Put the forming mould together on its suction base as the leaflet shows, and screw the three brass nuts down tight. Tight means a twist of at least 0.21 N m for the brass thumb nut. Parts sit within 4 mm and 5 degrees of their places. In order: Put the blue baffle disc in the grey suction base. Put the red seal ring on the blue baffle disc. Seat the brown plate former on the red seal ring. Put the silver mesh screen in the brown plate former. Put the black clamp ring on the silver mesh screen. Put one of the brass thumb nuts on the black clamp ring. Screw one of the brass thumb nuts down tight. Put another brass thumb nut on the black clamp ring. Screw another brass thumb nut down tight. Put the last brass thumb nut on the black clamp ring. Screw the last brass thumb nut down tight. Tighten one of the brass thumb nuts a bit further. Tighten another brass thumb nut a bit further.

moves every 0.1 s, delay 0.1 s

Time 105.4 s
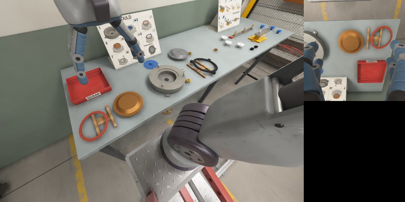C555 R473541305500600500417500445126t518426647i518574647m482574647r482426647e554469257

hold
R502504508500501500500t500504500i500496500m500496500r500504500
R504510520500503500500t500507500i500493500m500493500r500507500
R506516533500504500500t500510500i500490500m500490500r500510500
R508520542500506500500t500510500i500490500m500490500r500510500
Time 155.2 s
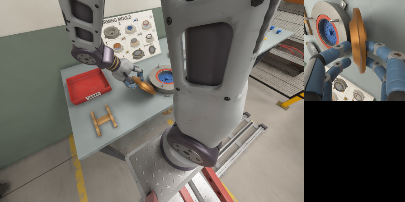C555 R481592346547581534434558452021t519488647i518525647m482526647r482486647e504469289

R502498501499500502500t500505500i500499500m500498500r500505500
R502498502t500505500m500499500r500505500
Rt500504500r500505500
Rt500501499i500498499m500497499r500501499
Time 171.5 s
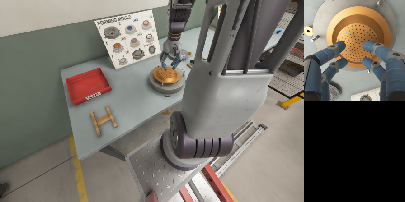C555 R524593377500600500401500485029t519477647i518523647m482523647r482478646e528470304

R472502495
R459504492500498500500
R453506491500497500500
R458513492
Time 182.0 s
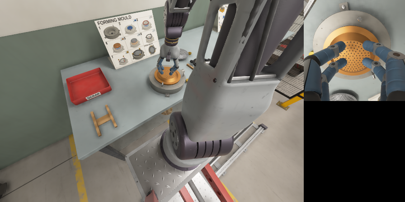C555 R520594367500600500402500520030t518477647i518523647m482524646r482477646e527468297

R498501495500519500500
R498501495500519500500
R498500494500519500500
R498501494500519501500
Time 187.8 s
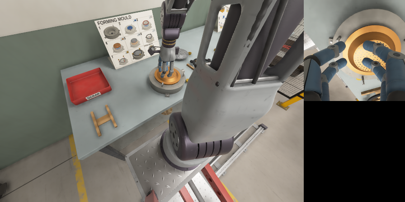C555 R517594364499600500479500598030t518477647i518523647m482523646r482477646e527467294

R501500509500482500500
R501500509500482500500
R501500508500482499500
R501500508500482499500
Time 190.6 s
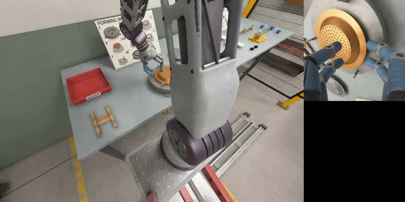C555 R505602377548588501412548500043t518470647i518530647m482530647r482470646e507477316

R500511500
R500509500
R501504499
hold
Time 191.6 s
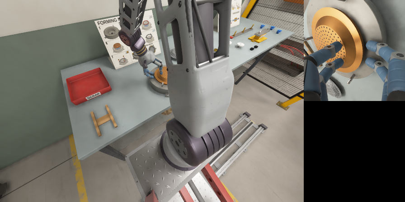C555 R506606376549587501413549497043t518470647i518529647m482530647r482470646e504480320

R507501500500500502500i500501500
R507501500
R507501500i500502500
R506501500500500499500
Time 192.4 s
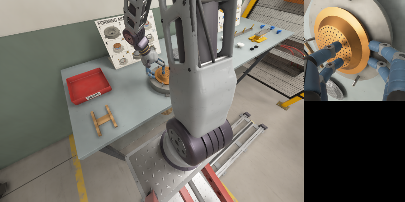C555 R509606377550587501413550498047t518470647i518534646m482534646r482470646e506480320

R500501500500500482500i500494500m500493500
R501502500500500481500m500492500
R501502500500501481500i500493500m500492500
R502502499500501481500i500493500m500491500
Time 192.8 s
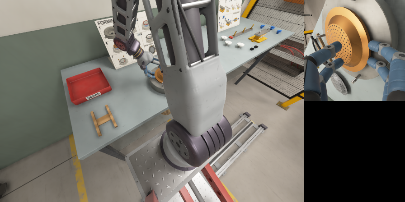C555 R507604377568573502427568497047t518470647i518533647m482533647r482470646e497485324

R502502499500500481500i500492500m500491500
R503503500500500482500m500491500
R504504500500501483500i500492499m500490499
R506504500500501488500
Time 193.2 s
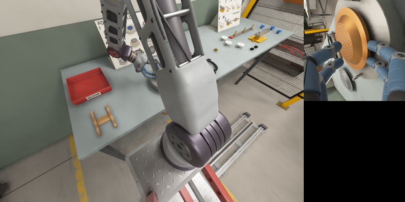C555 R506603377582557503443582498044t518470647i518530647m482531647r482470646e488492329

hold
Ri500497500
R509504500500500495500i500498500m500495500
Rm500496500
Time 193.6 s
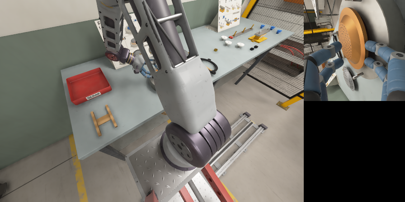C555 R505603377586551503449586498041t518470647i518527646m482528646r482470646e485494330

Ri500499501
Rm500497500
R510503500500501496500i500500501
R510502500500501497500m500497500
R510501500500501498500i500500501m500497500
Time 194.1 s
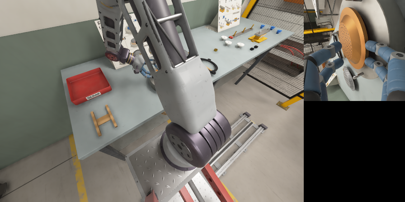C555 R505603377586551503449586499042t518470647i518528646m482529647r482470646e485494330

R510500500500500499500m500497500
R510499500500500499500
R510498500500501500500i500497500
R507499500500504500500m500491499
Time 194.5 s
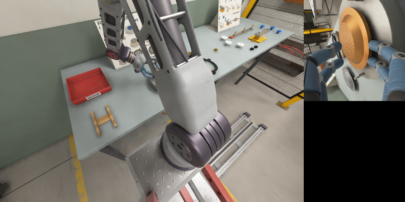C555 R506602377584554502446584498048t518470647i518535647m482535647r482470646e487493329

R505499500500508500500i500492499m500489499
R503500501500510499500i500490499m500487499
R502499500500509499500i500490499m500486499
R503499500500506499500m500485498
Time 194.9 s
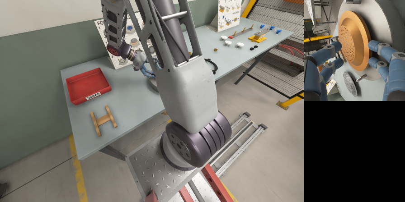C555 R506602376583556493444583504046t518470647i518533647m482536647r482470646e488493331

Ri500492498m500485498
Ri500492498m500484498
Rm500484498
hold
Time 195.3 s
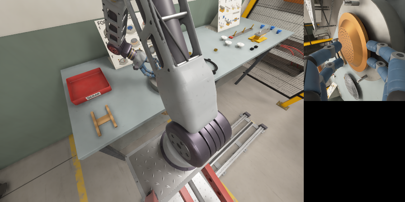C555 R505602376582556491444583506043t518470647i518530647m482533647r482470646e489493332

Ri500494498m500485498
R505500499500497497500m500485498
R506500499499494495500i500495498m500485498
R506498499499495495500m500485498
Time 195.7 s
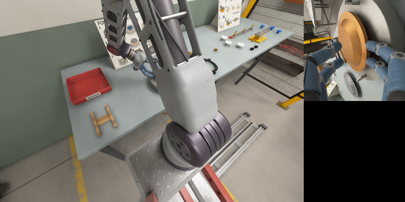C555 R505602376583555494445583504042t518470647i518529646m482531646r482470646e488493331

R506498499500497496500i500495499
R507497499
R506497500500501498500i500496499
R505497500500506499500
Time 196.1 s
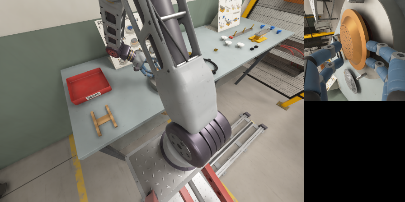C555 R506601377585553498447585501043t518470647i518529646m482530646r482470646e487493330

R503498499501509499500i500496500
R503500498507507498500i500497500
R504502495514504497500
R504503494518502496500i500499500
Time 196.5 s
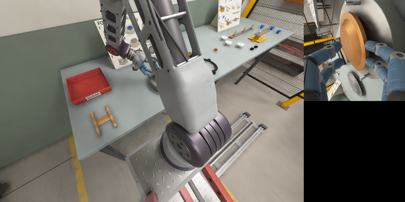C555 R505600376584554495447584512040t518470647i518527646m482530646r482470646e488493331

R504504494519501496500i500503501
R504505495518500496500i500504501
R504504495516500497500
R504502497510500498500
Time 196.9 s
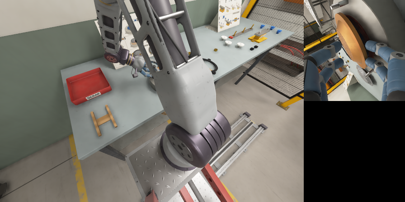C555 R505602374586550509450580533042t518470647i518528647m482530646r482470646e486492327

hold
Ri500504500
Rm500487498
R505501499501500498500i500505500
R506501499501496499500
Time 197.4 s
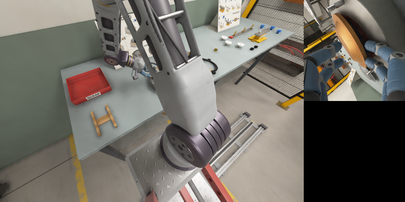C555 R505602374586550513449578537041t518470647i518527646m482530646r482470646e485491326

R507501499500492499500i500506501
R507500499499490499500
R508501499499489499500i500506501
R508501499499490499500
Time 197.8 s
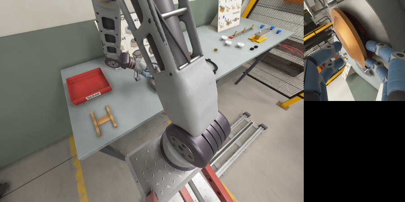C555 R506602374583551524444577530043t518470647i518529647m482530647r482470646e486489323

R507501499499492499500
hold
R505501499500499498500
Rm500487498
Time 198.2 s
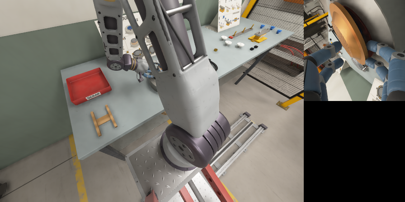C555 R507602375579551532441577523044t518470647i518530647m482530647r482470646e487486320

hold
R504501499500500499500
R503501499499497500500
R502501500497493500500m500488498
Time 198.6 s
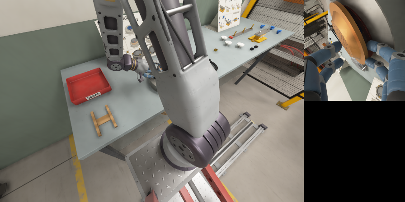C555 R507602375579552534440577522044t518470647i518530647m482530647r482470646e487486320

R500501500496491501500
R500501501494492502500
R500502503490495504500m500490498
R501503504486498506500m500491498
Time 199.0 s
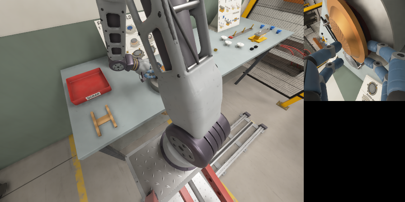C555 R506602375573557538436576508044t518470647i518530647m482527647r482470646e490483317

R502503505485502507500m500493498
R502503505484505506500m500494498
R502503505485508504500m500496499
R502504503488511503500m500498499
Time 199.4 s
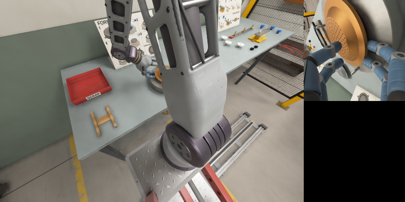C555 R506604377568571521429570494044t518470647i518531647m482524646r482470646e496482319

R503504502492511502500m500499500
R504503501495510500500m500501500
R505502500498507499500
R506502500500503498500
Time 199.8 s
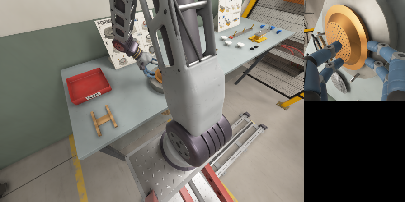C555 R507605377567574502426567497044t518470647i518530646m482529646r482470646e497485324

R507501499m500496500
R507502499500500497500i500502502
hold
Ri500500502
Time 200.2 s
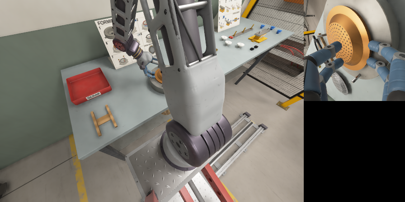C555 R507604377568573501427568498047t518470647i518533646m482532647r482470646e497485325

Ri500499502m500492499
hold
R505503500i500498501m500491499
R501503499501500499500i500497501
R497502499501500500500m500490499
R494499499500500501500i500498501
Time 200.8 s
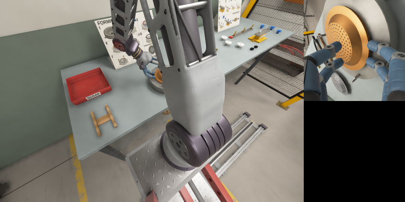C555 R507605377567574501426567498045t518470647i518531647m482531647r482470646e497485325

R492495500500500502500i500499501
R495485500500499502500m500496499
R500476502500499502500i500500499m500504500
R508472513498497505500m500506501
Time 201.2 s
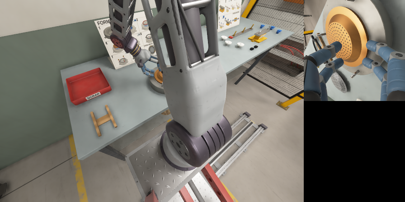C555 R504600377565576502424565497043t518470647i518530648m482523646r482470646e498483322

R517475526495494509500m500506501
R523485536494492511500
R526494541495492511500
R527500543495492510500
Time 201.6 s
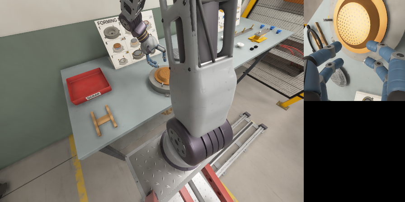C555 R511592389554584501417553486043t518470647i518530647m482529647r482470646e507479320

R528501543496491511500
R528503543496491511500
R528502542497491511500
R527503543497491511500
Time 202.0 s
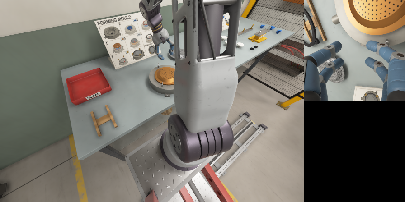C555 R523593408539592500412537471043t518470647i518530647m482529647r482470646e515483329

R528502542497491510500
R527503543498491510500
R527502543498491511500
R528503543499490511500
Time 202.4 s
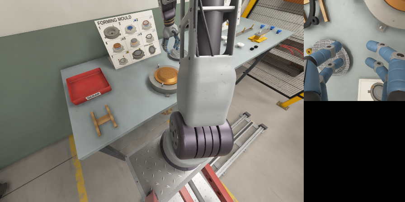C555 R534594427523597500412521458043t518470647i518530647m482529647r482470646e524490340

R528505542499490511500
R527508541499491511500
R524513538500491510500
R517515527501493508500
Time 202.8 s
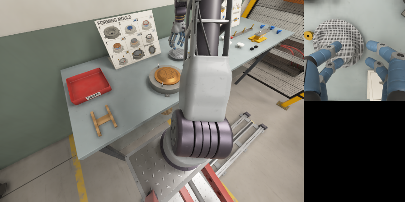C555 R545597445507600499416505446043t518470647i518530647m482529647r482470646e534503354

R510515515501495506500
R504510506
hold
R499500500500500500500
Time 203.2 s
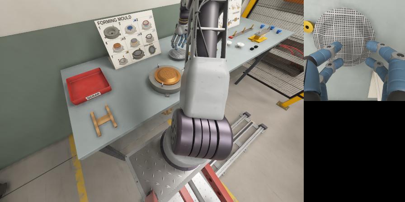C555 R549602451500600500419500441043t518470647i518530647m482529647r482470646e540513360

hold
hold
R496500496504500494500
R491500493508500488500
R488499492510500486500
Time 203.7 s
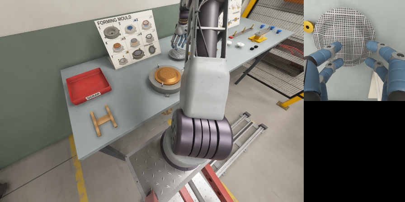C555 R549603450503600502419503441043t518470647i518530647m482529647r482470646e538511359

R489501493510500486500
R489500492510500486500
R489500492510500486500
R489501492510500486500
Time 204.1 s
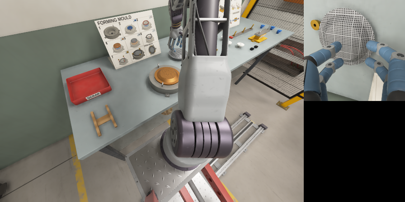C555 R544603448523596517423529443043t518470647i518530647m482529647r482470646e530501352

R489502492510500486500
R489503492510500486500
R490505493510501486500
R491507494510501486500
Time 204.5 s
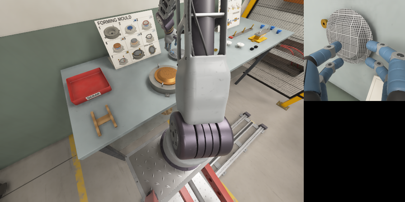C555 R540603444542585531432552449043t518470647i518530647m482530647r482470646e522496347

R493509495510500486500
R495510497510500486500
R496510498509500488500
R498507499506500493500
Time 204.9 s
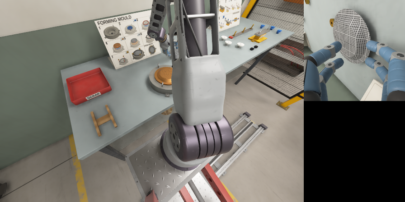C555 R537606443558569543444572459043t518470647i518530647m482530647r482470646e515498348

hold
hold
hold
R500510500
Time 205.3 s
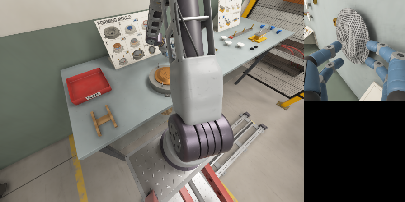C555 R537608442562563546449577463043t518470647i518530647m482530647r482470646e513500349

R500519500
R500519500
R501512501
R505507504
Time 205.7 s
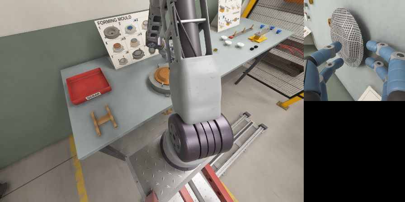C555 R537614442562563546449577463043t518470647i518530647m482530647r482470646e512503351

R509503506
R510501507501500499500
R508500507501500498500
R506499505501500498500
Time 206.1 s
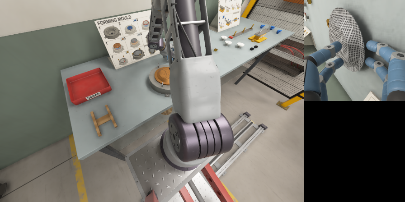C555 R540616445562563546449578463043t518470647i518530647m482530647r482470646e513505354

R504499503502500497500
R502497501504500495500
R500495499506500492500
R498493498507500490500
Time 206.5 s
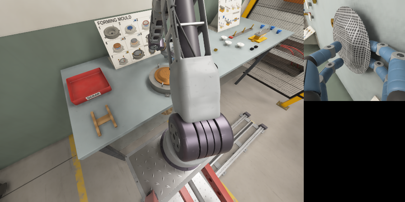C555 R542615446565558548453581466043t518470647i518530647m482530647r482470646e513507355

R497493498508500489500
R497492498508500488500
R497492498508500489500
R498495499
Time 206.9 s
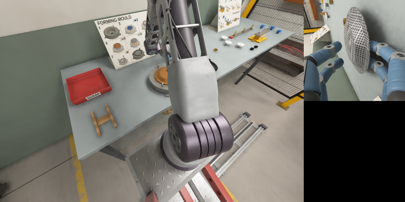C555 R542611446573541554467591475043t518470647i518530647m482530647r482470646e509509356

R499498500502500498500
R500499500
hold
Rt500502500i500498500m500498500r500502500
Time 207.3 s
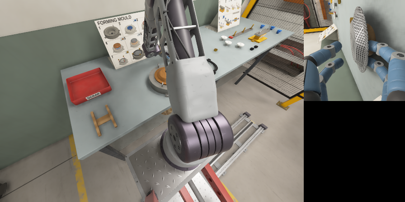C555 R541609445575534556472594480043t518470647i518530647m482530647r482470646e508510356

R500501500t500506500i500495500m500495500r500505500
R500502500
R499502500t500506500i500495500m500495500r500505500
R499502500t500506500i500495500m500495500r500505500
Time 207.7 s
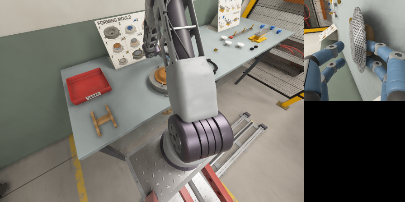C555 R541610445575535556472594480034t518475647i518526647m482526647r482474646e508511357

Rt500506500i500495500m500495500r500505500
R500502499t500506500i500495500m500495500r500505500
Rt500506500i500495500m500495500r500505500
R499502500t500505500i500495500m500495500r500505500
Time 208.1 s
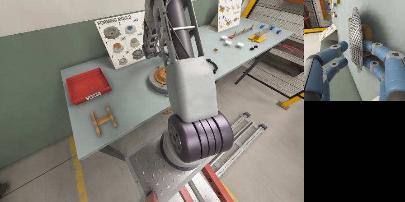C555 R541611445575535556472594480022t518482647i518520647m482520647r482479646e508511357

R499502500t500505500i500495500m500494500r500505500
Rt500505500i500495500m500494500r500505500
R500501499t500505500i500495500m500494500r500505500
R499502499t500505500i500495500m500494500r500505500
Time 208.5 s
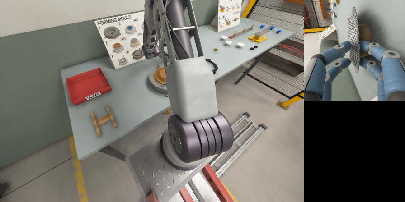C555 R540611445575535556472594480010t518489647i518515647m482514647r482485646e507512357

R499502500t500505500i500494500m500494500r500505500
R499502500t500505500i500494500m500494500r500505500
Rt500501500i500497500m500494500r500505500
R500501499i500499499r500505500
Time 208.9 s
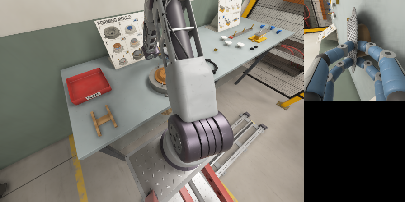C555 R540612445575535556472594480001t518494647i518511648m482508647r482490647e507512357

R500500500t500507497i500490496m500491496r500507497
R500498500t500517491i500477488m500478487r500520489
R501494501t500525485i500466478m500466476r500532478
R501490501t500525483i500464475m500464473r500535475
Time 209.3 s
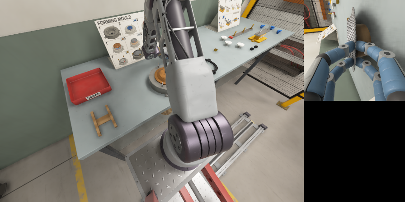C555 R540612445575534556472594480000t518496646i518508646m482506647r482493646e507512357

R502485501t500524485i500464476r500534477
R503481501
R503477502m500465475r500533478
R503473503
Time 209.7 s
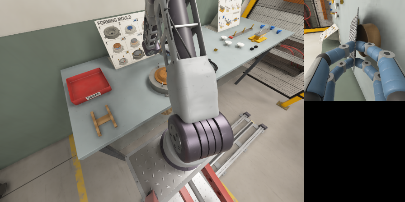C555 R541605445575535556472594480000t519497646i518508646m482505646r482494645e508508355

R504470502
R504471502
R502482502
R501494501
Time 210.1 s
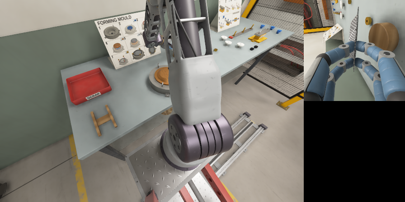C555 R543593447575535556472594480000t519497646i518507646m482505646r482494645e511501350

hold
hold
R499497499
R499493498
